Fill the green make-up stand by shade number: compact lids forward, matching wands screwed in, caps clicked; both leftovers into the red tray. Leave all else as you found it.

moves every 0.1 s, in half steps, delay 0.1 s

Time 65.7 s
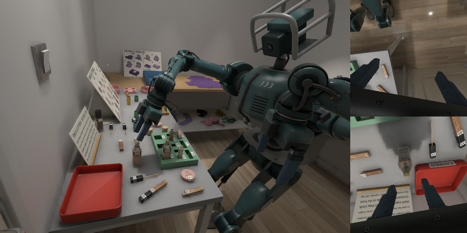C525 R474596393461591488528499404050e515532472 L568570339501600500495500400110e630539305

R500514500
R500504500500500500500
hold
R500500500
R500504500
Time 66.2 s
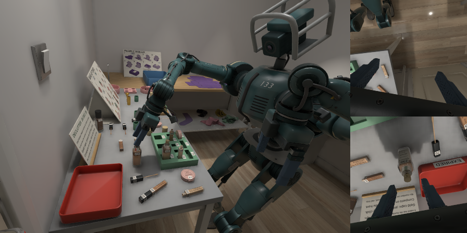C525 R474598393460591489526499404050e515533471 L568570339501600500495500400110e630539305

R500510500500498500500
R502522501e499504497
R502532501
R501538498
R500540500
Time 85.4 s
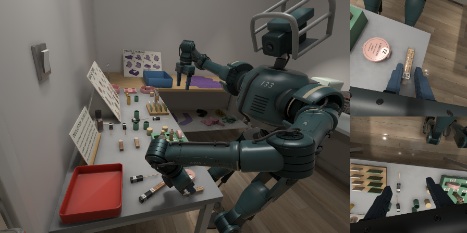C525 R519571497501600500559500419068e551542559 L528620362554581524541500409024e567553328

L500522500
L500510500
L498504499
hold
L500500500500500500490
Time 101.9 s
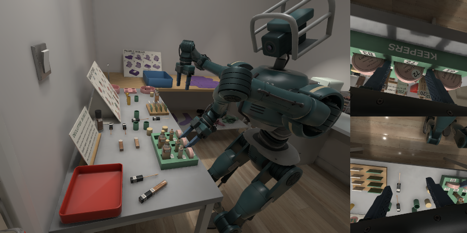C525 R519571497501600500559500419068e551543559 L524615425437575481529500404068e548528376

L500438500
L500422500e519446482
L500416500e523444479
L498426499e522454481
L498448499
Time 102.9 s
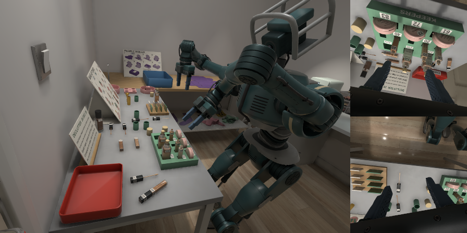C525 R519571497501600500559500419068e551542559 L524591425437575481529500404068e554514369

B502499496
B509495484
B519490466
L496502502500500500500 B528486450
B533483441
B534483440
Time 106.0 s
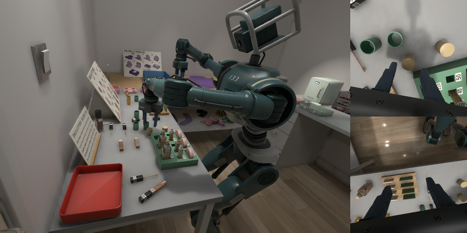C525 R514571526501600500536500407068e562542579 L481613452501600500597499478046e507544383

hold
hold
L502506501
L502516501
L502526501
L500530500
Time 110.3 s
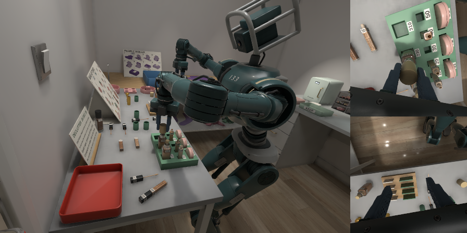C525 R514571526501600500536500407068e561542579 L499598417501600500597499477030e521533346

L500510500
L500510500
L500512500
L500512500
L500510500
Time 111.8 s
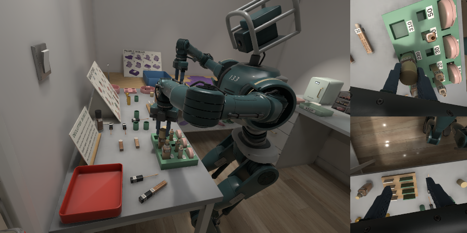C525 R514571526501600500536500407068e562543579 L499603417501600500597499477030e521536346

hold
hold
hold
L500500500500500500512
hold
hold
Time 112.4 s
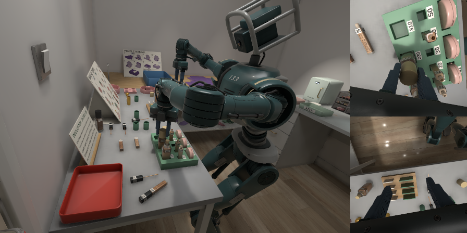C525 R514571526501600500536500407068e561542579 L499603417501600500597499477042e521536346

hold
hold
L501486498
L501466498
L491450484504508498500
L479444460513524492481
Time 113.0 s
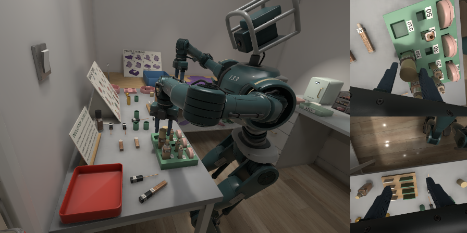C525 R514571526501600500536500407068e561542579 L499597416501600501597499475042e522534344

L467458435522540488500
L459482417527550484500
L456506411529554481500
L456524411528554480500
L459538413523554479500e498528499
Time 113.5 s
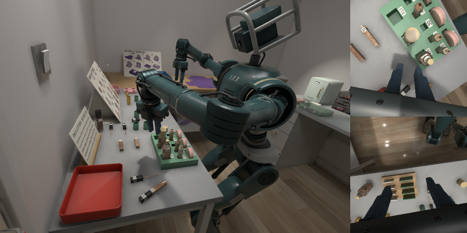C525 R514571526501600500536500407068e562542579 L489592397519596520580497440023e531542332

L464550416521550480500
L467562423518546481500
L468572428515544481500
L478570447512532486500
L488560471504518493500
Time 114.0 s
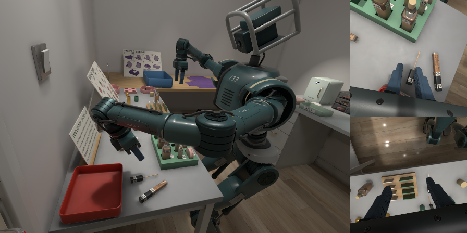C525 R514571526501600500536500407068e561543578 L480608376546586524547499412023e525552339

L495538489501508498500
L498516499
hold
hold
L501500498
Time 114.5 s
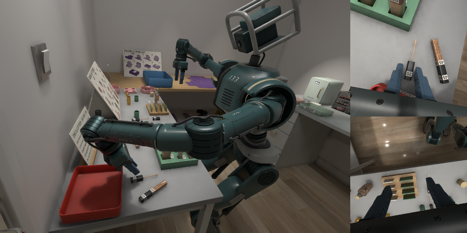C525 R514571526501600500536500407068e561543578 L479614374549584523542500409023e524554341

L503508495499502502500
L506516492497504501500
L504526493
L501530496
L500532500
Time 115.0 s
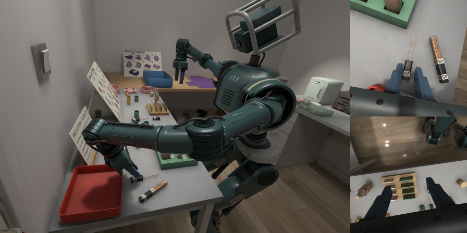C525 R514571526501600500536500407068e561543578 L480618372549585521541499409023e524556341

L500532500
L500522500
L500512500
hold
hold
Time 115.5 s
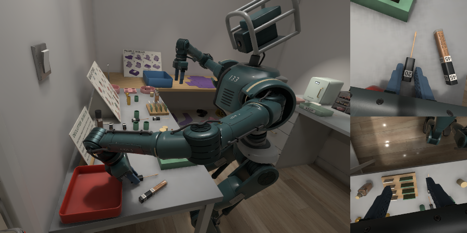C525 R514571526501600500536500407068e561543578 L480624372549585521541499409023e523559342

L500500500500500500490
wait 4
L500500500500500500495
hold
hold
L500484500
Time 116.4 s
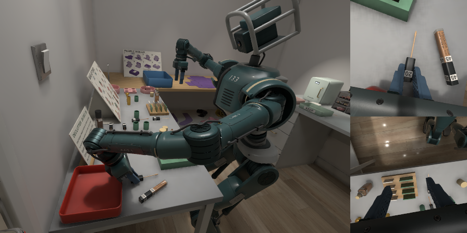C525 R514571526501600500536500407068e561543578 L480624372549585521541499409017e523559342

L500466500e502478494
L500440500e504466491
L500426500e504464491
L500434500
L500456500
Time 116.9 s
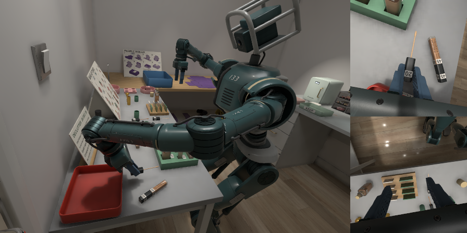C525 R514571526501600500536500407068e562542579 L480611372548585521541499409017e524551340

L500478500
hold
hold
hold
B499499503
B496498513
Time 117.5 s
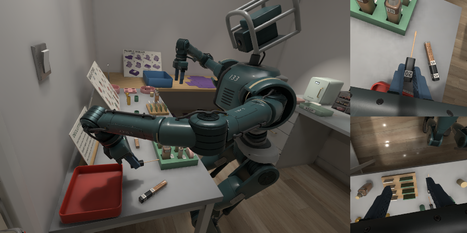C525 R514571526501600500537500407068e561542579 L480607372549585521541499409017e525550339

B493496528
B489493542
L500500500502500501500 B486490554
B484488563
B482487569
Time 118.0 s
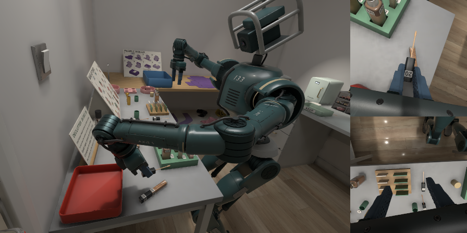C525 R509571518501600500549500413068e546542576 L497607360545585528553499415017e550550334

B481487573
B481487573
B482488570
B484488564
B486490555
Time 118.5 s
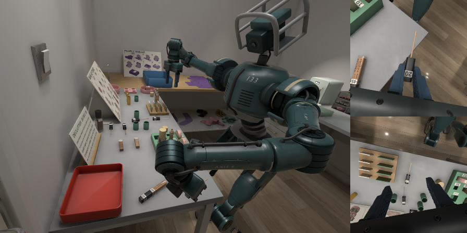C525 R502571499501600500572500431068e523542566 L535607345535585540575500434017e590550334

B488492544
B492495531
B496497517
hold
hold
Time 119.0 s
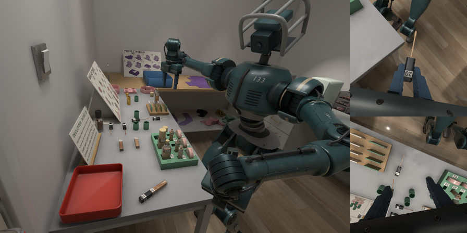C525 R500571492501600500579500439068e514542561 L550607342531585543582500442017e605550337

hold
hold
L493494514498508511500
L484490531499518523500
L473482552498530539500
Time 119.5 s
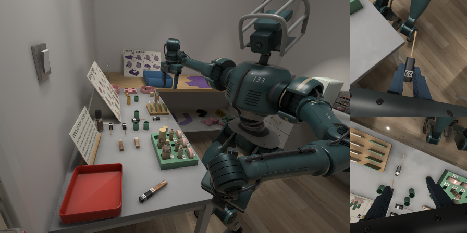C525 R500571492501600500579500438068e515542561 L548606344528587541579503438017e607550336

L465474568496538553500
L459470576494542559500
L457468579495544562500
L457468582496546560500e526494493
L456466584496546560500
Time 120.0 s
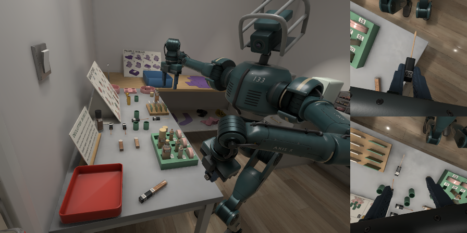C525 R501571492501600500579500438068e515542561 L538599363495595532541531414017e616548333

L456466584496544560500
L459464583495544562500
L459464583495544562500
L460462586494544559500
L461462587494546559500
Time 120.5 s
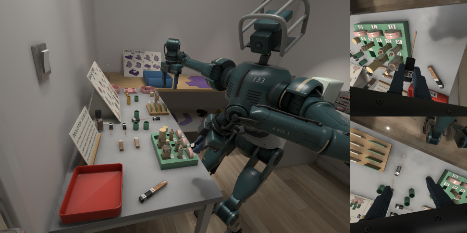C525 R501571492501600500579500438068e515542561 L527589386458583538483533407017e617551333

L461460587495546562500e485516504
L462460585495544562500
L467466582496542557500
L477488559497530541500
L488510533499516523500
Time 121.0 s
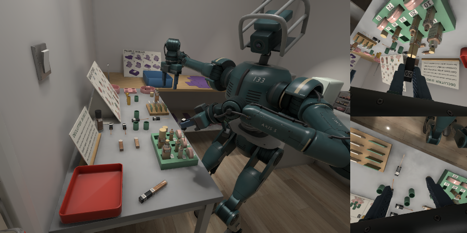C525 R501571492501600500579500438068e515542561 L517580409439556556436506424017e611558335

L494514513501508510500
L498506503
hold
hold
hold
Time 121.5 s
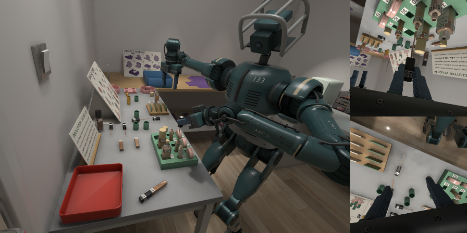C525 R501571492501600500579500438068e515542561 L516581412438552559432501427017e611560336

L500502500
L498506499
L500510500
L500510500
L500512500
L500512500498500499500
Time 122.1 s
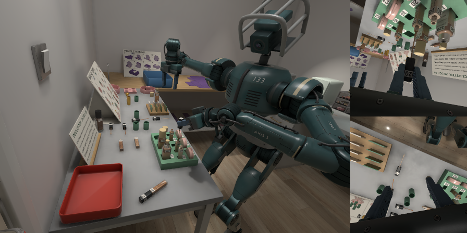C525 R501571492501600500579500438068e515542561 L516584411438552559432501427017e611561336

L500512500
L500510500
L500510500
L500512500
L500512500
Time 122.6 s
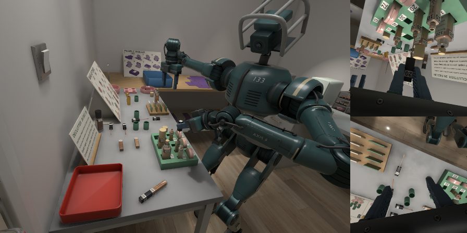C525 R501571492501600500579500438068e515542561 L516587411438553559432501427017e611562336

L500510500
L500510500
L500512500
L500512500
L500510500
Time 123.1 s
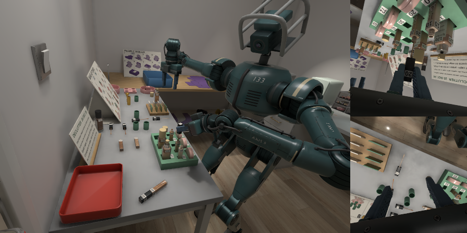C525 R501571492501600500579500438068e515542561 L516590412438553559432501427017e611564336

L500510500
L500510500
L500510500
L500512500
L500512500
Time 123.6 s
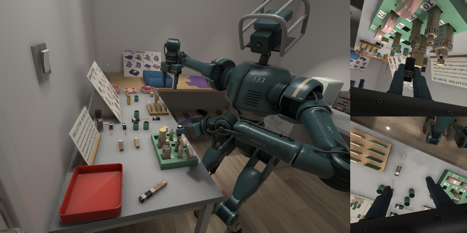C525 R501571492501600500579500438068e515542561 L516593412439553559432501427017e611565336

L500510500
L501510498
L501512498
L498512499
L500510500
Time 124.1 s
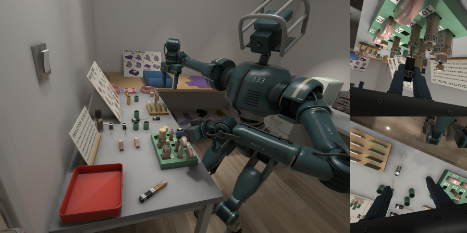C525 R501571492501600500579500438068e515542561 L516596411438553559432501427017e612567337

L500510500
L500508500
L500504500
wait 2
L500502500
L502504501
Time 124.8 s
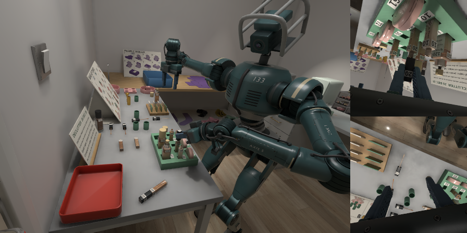C525 R501571492501600500579500438068e515542561 L516597411438553559432501427017e612567337

L502506501
L500506500
L500508500
L500510500
hold
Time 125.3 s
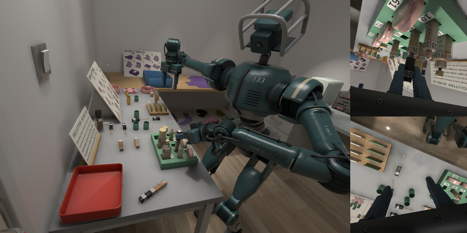C525 R501571492501600500579500438068e515542561 L516598412438552559432501427017e612568337

hold
L500502500
L500496500e497488498
L500496500
hold
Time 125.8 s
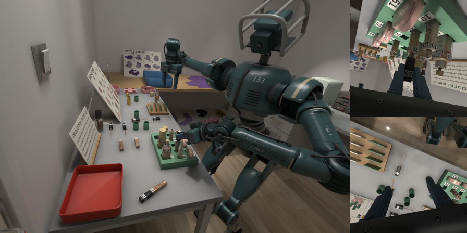C525 R500571492501600500579500438068e515542561 L516597412438553559432501427017e612567337

L500504500
L500508500
L500510500
L501510498
L501512498
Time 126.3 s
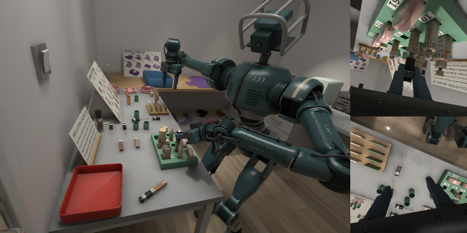C525 R501571492501600500579500438068e515542561 L516598412438552559431501427017e612567337

hold
hold
L501502498
L500494500
hold
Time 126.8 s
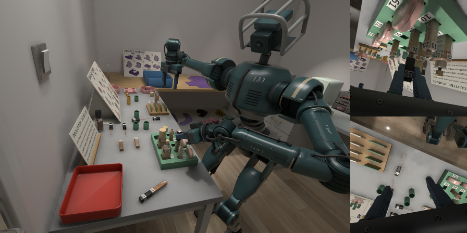C525 R500571492501600500579500438068e515542561 L516597412438553559432501427017e612567337

L499498502
L500502500
hold
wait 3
L500502500
L500504500
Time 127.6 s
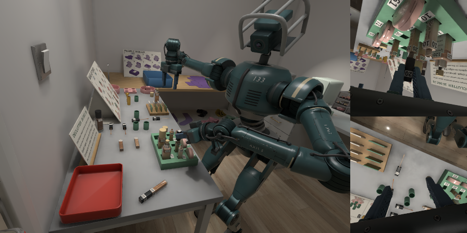C525 R501571492501600500579500438068e515542561 L516598412438553559432501427017e612567337

L500506500
L500508500
L501512498
hold
hold
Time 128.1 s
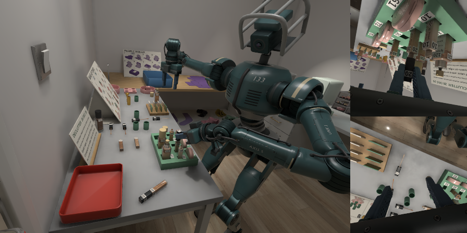C525 R501571492501600500579500438068e515542561 L516598412438551559432501427017e612568337

hold
L502502501
L502494501
L500488500
L501498498
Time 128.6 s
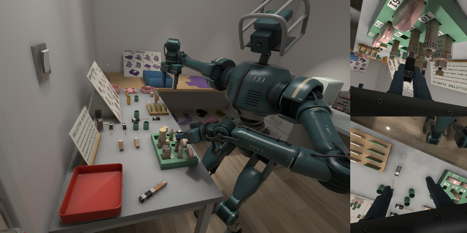C525 R501571492501600500579500438068e515542561 L516597412439553559432501427017e612567337

hold
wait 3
L500502500
L500504500
L500506500
L500508500
